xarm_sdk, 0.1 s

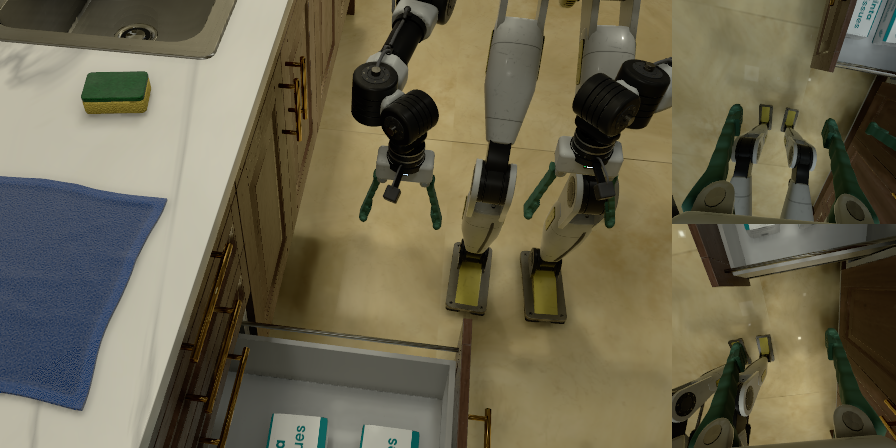R 323 -289 407, 0 0 -100, 0 -100 0, 124. L 353 5 497, 0 0 -100, 0 -100 0, 124. Camera 1305 -263 1518, -64 -10 -76, -15 99 0
right.set_servo_cartesian([322.8, -289.0, 407.2, -180.0, 0.2, 0.0])
right.set_gripper_position(850)
left.set_servo_cartesian([353.2, 4.6, 497.4, -180.0, 0.1, 0.0])
left.set_gripper_position(850)

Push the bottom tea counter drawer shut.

right.set_servo_cartesian([321.4, -288.8, 385.2, -180.0, 0.2, 0.0])
left.set_servo_cartesian([351.8, 4.9, 475.4, -180.0, 0.0, 0.0])
